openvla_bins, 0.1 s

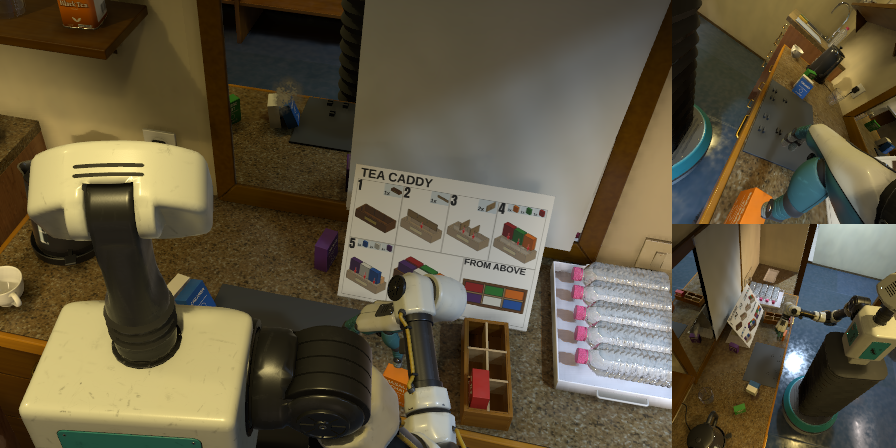R 71 246 1382, -3 73 68, -91 -30 29, 83, tips 15 -3 124, 24 95 126, 6 96 125, -10 40 66, -21 39 59. Base. Camera 1230, 3 -73 -68

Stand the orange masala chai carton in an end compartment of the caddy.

134 125 122 128 128 128 220 128 128 128 128 128 128 128 128 128 128 128 128 128 128 128 128 128 128
